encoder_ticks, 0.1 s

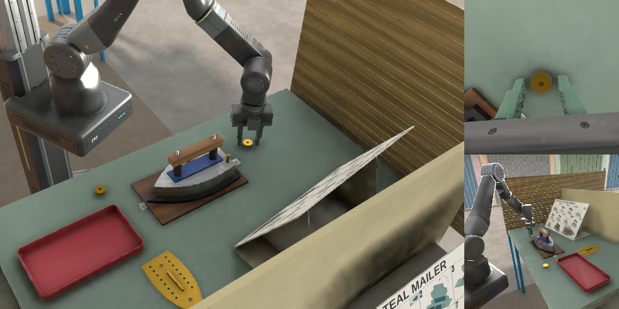R joints -20 48 82 0 50 -106, 583 116 23, 0 0 -100, 81 59 0, 42. Torso joints 460. Base. Camera 1009 -903 1036, -30 65 -70, 87 48 7
1826,2592,2980,2045,2619,839,42,460,0,0,2048

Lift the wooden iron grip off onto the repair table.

1836,2545,2980,2045,2668,885,42,460,0,0,2048
